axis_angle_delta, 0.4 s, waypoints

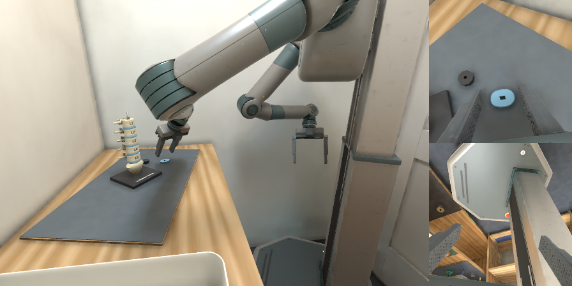R 45 -220 767, -10 52 -85, -99 0 12, 128. L 654 115 863, 55 -25 -80, -42 -91 0, 60. Base. Camera 111 863 1192, 36 -88 -31, -93 -37 -2

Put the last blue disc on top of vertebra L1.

right position: 0.0 0.0 0.0
left position: 0.9 -0.4 -3.6
base: 0.0 0.0 0.0
